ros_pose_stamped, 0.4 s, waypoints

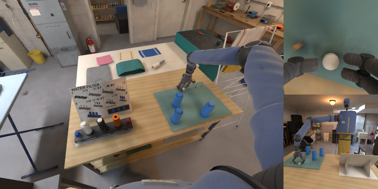R 896 -559 29, 0 0 -100, -42 91 0, 39, tips 0 -32 159, 15 30 160, -15 30 161. Head -9 48. Camera 138 -21 878, 66 -10 -75, -16 -99 0
pose: {position: {x: 0.8964, y: -0.5586, z: 0.0290}, orientation: {x: 0.214, y: -0.977, z: -0.001, w: 0.000}}
gripper: {position: 0.0391}
thumb: {thumb_x: 0.0000, thumb_y: -0.0317, thumb_z: 0.1592}
index: {index_x: 0.0152, index_y: 0.0303, index_z: 0.1603}
middle: {middle_x: -0.0152, middle_y: 0.0296, middle_z: 0.1607}
head: {pan: -0.161, tilt: 0.835}

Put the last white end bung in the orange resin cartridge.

pose: {position: {x: 0.8961, y: -0.5592, z: 0.0242}, orientation: {x: 0.213, y: -0.977, z: -0.001, w: -0.002}}
gripper: {position: 0.0392}
thumb: {thumb_x: 0.0000, thumb_y: -0.0319, thumb_z: 0.1592}
index: {index_x: 0.0152, index_y: 0.0295, index_z: 0.1602}
middle: {middle_x: -0.0152, middle_y: 0.0296, middle_z: 0.1606}
head: {pan: -0.160, tilt: 0.833}
